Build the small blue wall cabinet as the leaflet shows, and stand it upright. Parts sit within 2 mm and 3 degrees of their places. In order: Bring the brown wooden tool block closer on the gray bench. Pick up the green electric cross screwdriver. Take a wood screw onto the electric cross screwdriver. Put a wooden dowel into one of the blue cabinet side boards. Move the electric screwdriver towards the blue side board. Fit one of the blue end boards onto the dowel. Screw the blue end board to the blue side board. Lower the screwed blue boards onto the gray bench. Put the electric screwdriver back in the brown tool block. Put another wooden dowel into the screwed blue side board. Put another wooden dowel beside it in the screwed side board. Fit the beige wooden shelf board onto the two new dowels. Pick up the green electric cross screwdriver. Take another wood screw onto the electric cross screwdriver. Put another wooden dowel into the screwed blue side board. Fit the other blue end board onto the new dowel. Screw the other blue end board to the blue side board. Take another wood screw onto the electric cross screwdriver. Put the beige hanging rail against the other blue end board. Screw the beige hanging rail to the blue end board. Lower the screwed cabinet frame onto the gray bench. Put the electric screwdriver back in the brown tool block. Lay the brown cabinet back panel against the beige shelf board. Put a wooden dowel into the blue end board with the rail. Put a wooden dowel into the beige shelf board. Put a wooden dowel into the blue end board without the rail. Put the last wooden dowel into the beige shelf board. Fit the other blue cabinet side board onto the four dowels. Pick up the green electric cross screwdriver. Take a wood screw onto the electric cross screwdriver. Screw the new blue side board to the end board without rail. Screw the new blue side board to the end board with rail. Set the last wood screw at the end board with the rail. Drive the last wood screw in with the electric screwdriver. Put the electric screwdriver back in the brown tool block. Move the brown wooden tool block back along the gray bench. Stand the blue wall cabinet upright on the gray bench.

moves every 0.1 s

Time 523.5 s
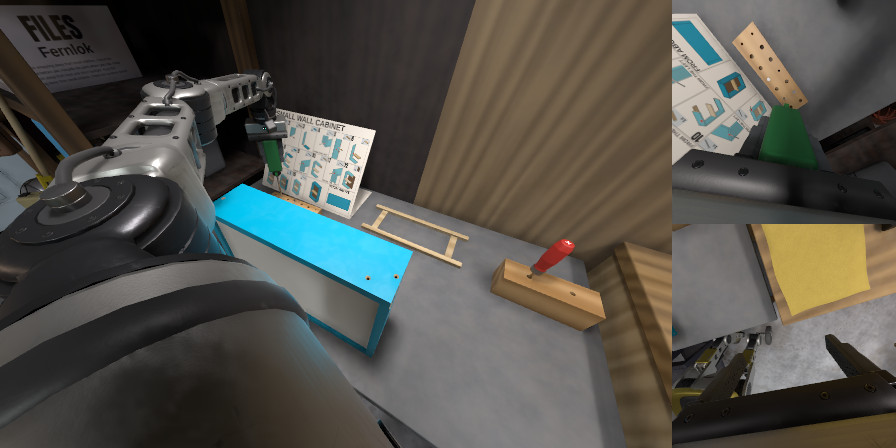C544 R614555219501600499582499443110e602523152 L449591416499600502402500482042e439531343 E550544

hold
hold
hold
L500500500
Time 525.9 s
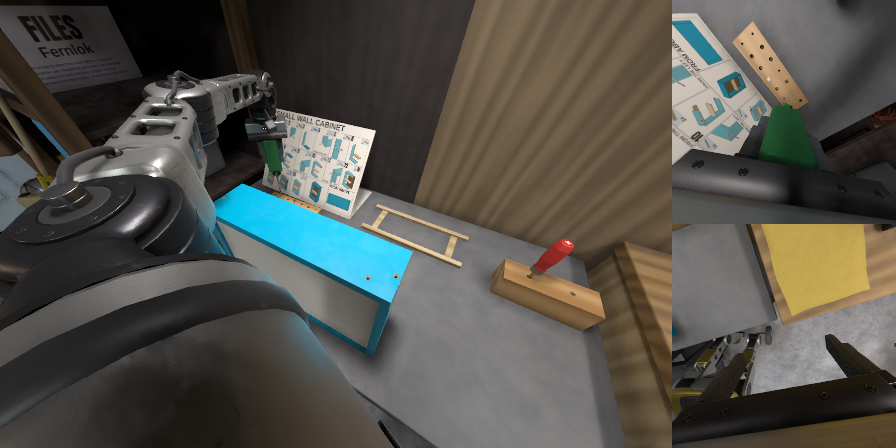C544 R614555219501600500582499443110e602523152 L449591416499600502402500482042e440531344 E550544

L500501500
hold
hold
L500502501
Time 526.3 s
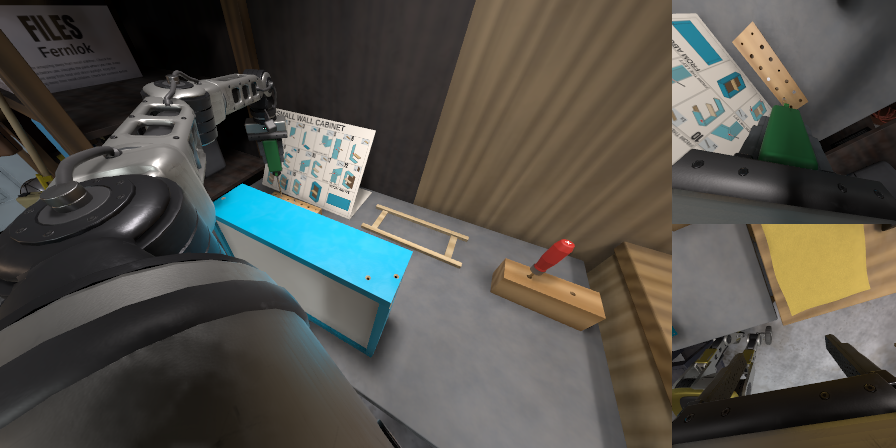C544 R614555219501600500582499443110e602523152 L449591416499600502402500482042e439531344 E550544

hold
hold
hold
L500501501
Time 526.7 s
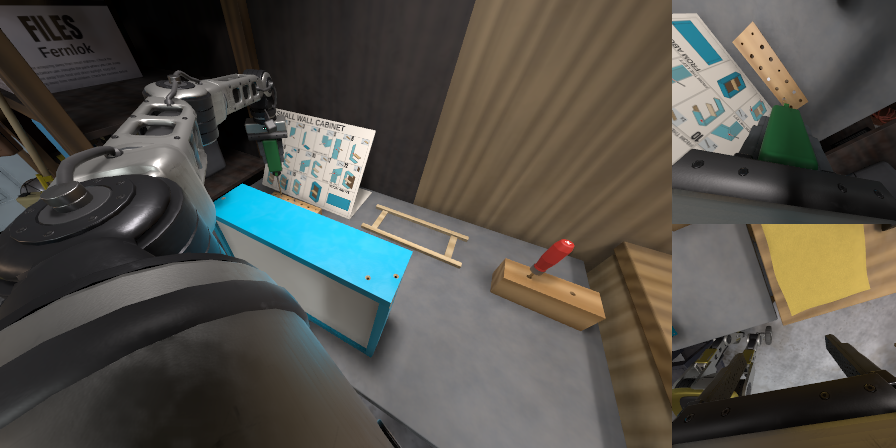C544 R614555219501600500582499443110e602523152 L449591416499600502402500482042e440531344 E550544

hold
hold
L500502500
hold
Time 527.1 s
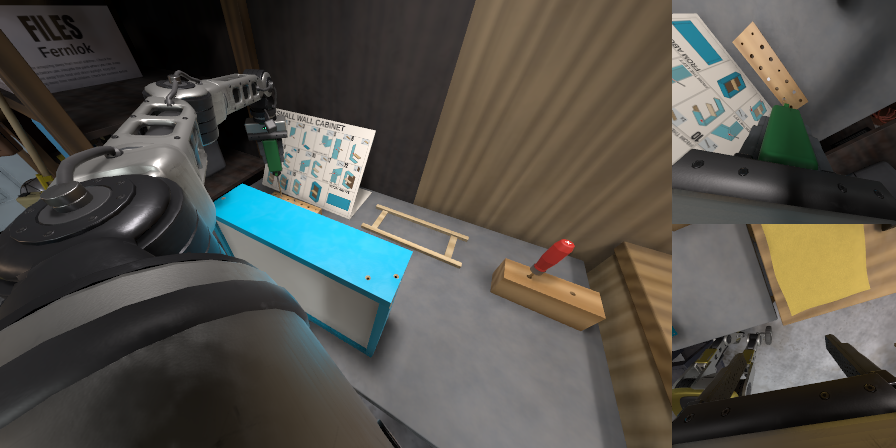C544 R614555219501600500582499443110e602523152 L449591416499600502402500482042e440531344 E550544

hold
L500501501
hold
hold
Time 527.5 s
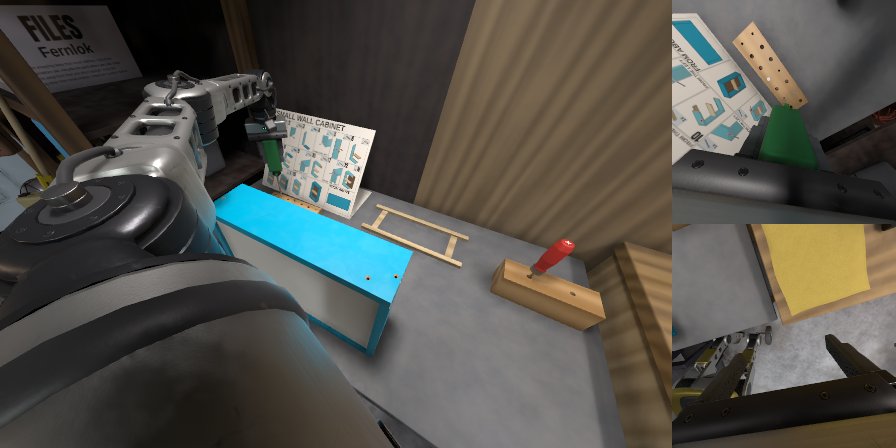C544 R614555219501600500582499443110e602523152 L449591416499600502402500482042e440531344 E550544

hold
hold
L500502501
hold
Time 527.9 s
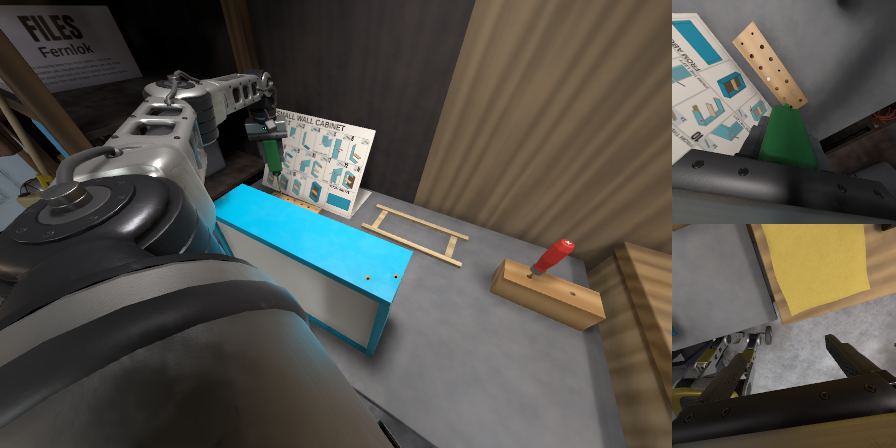C544 R614555219501600500582499443110e602523152 L449591417499600502402500482042e440531344 E550544

hold
hold
hold
L500501500
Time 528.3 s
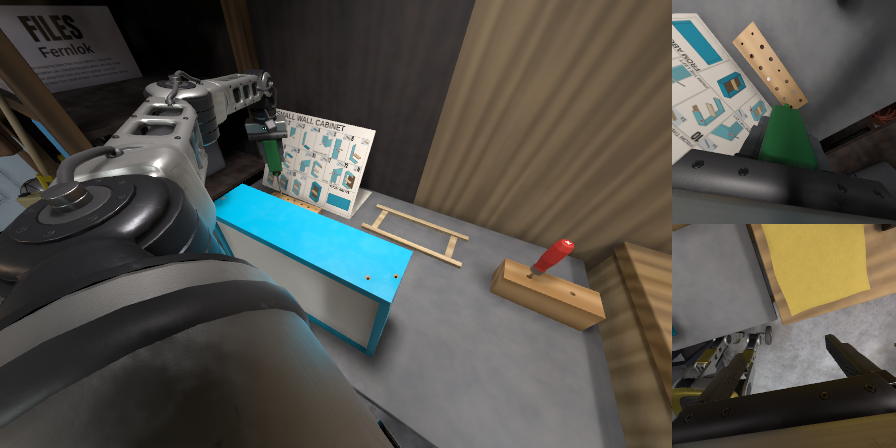C544 R614555219501600500582499443110e602523152 L449591417499600502402500482042e440531344 E550544

hold
hold
L499502501
hold
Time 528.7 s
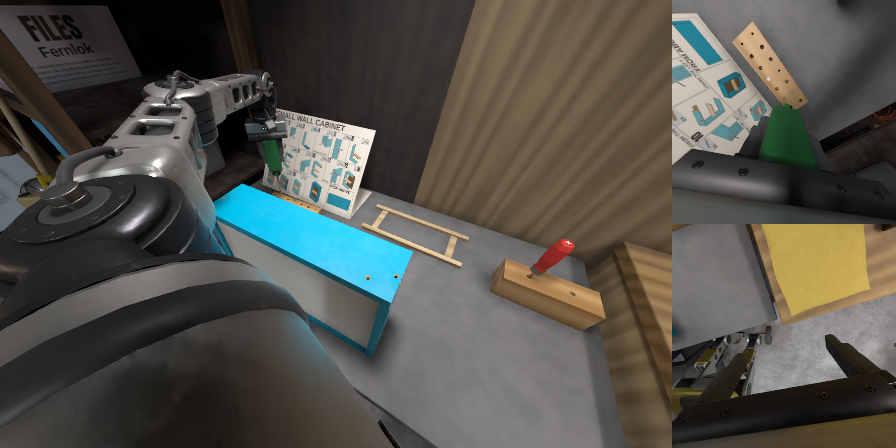C544 R614555219501600500582499443110e602523152 L449591416499600502402500482042e440531344 E550544

hold
L500501501
hold
hold
